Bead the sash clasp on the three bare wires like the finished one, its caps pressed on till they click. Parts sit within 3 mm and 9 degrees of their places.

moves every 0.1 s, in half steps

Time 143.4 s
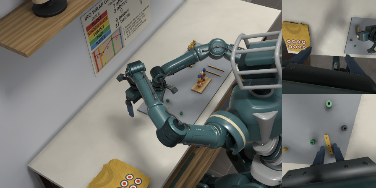C546 R486866577500600500474500403028e556795597 L468804522501600501568499574110e498763454

R500520500
hold
hold
hold
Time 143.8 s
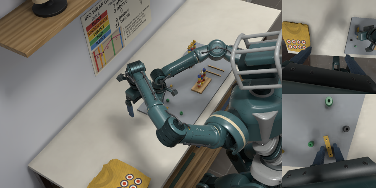C546 R486868577500600500474500403028e556796597 L468804522501600501568499574110e498763454

R500500500500500500472
hold
hold
hold
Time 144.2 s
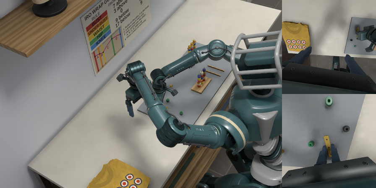C546 R486868577500600500474500403014e556796597 L468804522501600501568499574110e498763454

hold
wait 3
R502474501500494500500e504480499
R507446504500488500500
R519432515500476500500
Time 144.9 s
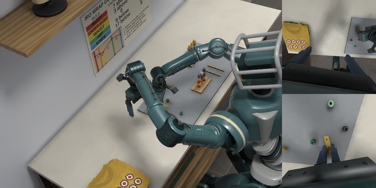C546 R486863577500600500478500402014e557793597 L468804522501600501568499574110e498763454

R536436522500466500500
R547446532500462500500
R555452536499462498500
R560460538499462498500
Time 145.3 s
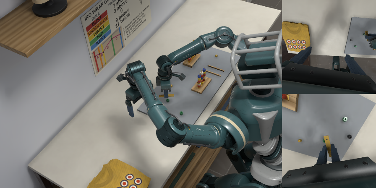C546 R494853582499600500500500400014e565784607 L468804522501600501568499574110e498763454

R560464538500462500500
R560468540500462500500
R562470540499462498500
R564472539499462498500
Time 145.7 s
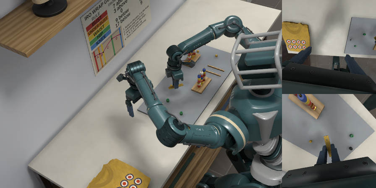C546 R508845591499600500531500405014e577778618 L468804522501600501568499574110e498763454

R565474541499462498500e563482542
R563476542502464499500
R565478543502462499500
R565480541499462498500
